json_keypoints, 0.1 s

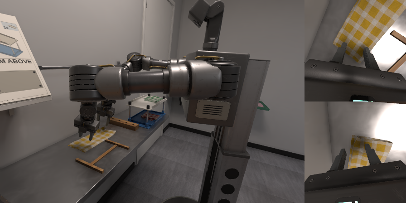R 619 -136 61, 25 -14 -96, -97 -5 -25, 51. L 627 51 62, 28 -28 -92, -96 -5 -27, 46. Base. Camera 216 726 487, 10 -96 -28, -99 -12 7
{"right": {"points": [588.4, -119.3, 176.1, 653.0, -134.2, 69.9, 584.2, -137.7, 52.4]}, "left": {"points": [593.9, 85.0, 171.8, 595.7, 49.5, 52.6, 658.6, 53.0, 70.6]}, "base": [0.0, 0.0, 0.000]}

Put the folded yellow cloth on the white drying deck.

{"right": {"points": [591.0, -112.4, 176.2, 657.5, -119.4, 70.5, 589.9, -132.0, 52.6]}, "left": {"points": [565.7, 85.7, 168.9, 571.6, 44.7, 51.4, 635.0, 57.0, 69.4]}, "base": [0.0, 0.0, 0.001]}
